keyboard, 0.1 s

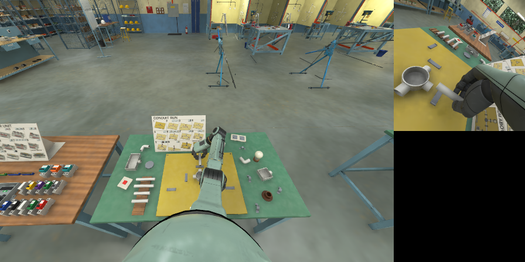R 22 831 558, 0 100 -1, -100 0 -2, 15, tips 19 38 148, 30 72 150, 8 73 150, -13 52 68. Base. Head 0 45. Camera 891, 0 71 71, 100 0 0

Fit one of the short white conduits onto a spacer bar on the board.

> a1 f10 w2 x15
